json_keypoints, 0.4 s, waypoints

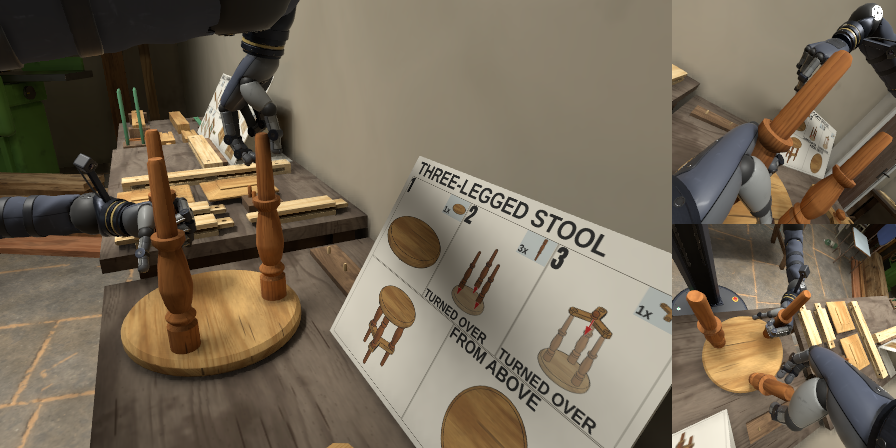R 520 27 275, 19 -32 -93, -48 79 -37, 35, tips 15 22 124, 24 72 125, 6 72 126, -10 40 66, -22 39 60. L 394 72 154, 1 -99 -12, -99 1 -16, 36, tips -26 17 107, 20 -35 73, 6 -32 77, -8 -25 78, -19 -29 83. Base. Camera 260 -635 437, 47 80 -37, 86 -51 -2
{"right": {"points": [497.3, 65.5, 386.3, 533.6, 5.4, 285.2, 507.0, 48.8, 264.7], "thumb": [15.1, 21.8, 124.1], "index": [24.1, 71.7, 125.3], "middle": [5.9, 71.8, 125.6], "ring": [-10.1, 40.1, 65.8], "little": [-21.6, 38.8, 59.7]}, "left": {"points": [392.1, 191.6, 169.1, 366.2, 72.7, 150.1, 421.0, 72.3, 158.8], "thumb": [-26.4, 17.1, 107.2], "index": [19.9, -34.9, 73.1], "middle": [5.6, -31.9, 76.7], "ring": [-7.6, -25.1, 77.9], "little": [-18.9, -29.2, 83.5]}, "base": [0.0, 0.0, 0.000]}

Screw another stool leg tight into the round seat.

{"right": {"points": [476.2, 30.2, 386.4, 546.2, 24.7, 285.3, 495.6, 28.7, 264.9], "thumb": [15.2, 21.7, 124.1], "index": [24.1, 72.3, 125.3], "middle": [5.9, 71.3, 125.6], "ring": [-10.2, 40.8, 65.1], "little": [-21.1, 39.2, 59.4]}, "left": {"points": [392.0, 191.6, 165.6, 366.0, 72.6, 147.0, 421.2, 72.2, 155.9], "thumb": [-26.8, 17.0, 107.1], "index": [20.0, -35.5, 70.4], "middle": [5.3, -32.5, 71.8], "ring": [-8.0, -25.1, 71.9], "little": [-17.4, -29.8, 83.3]}}
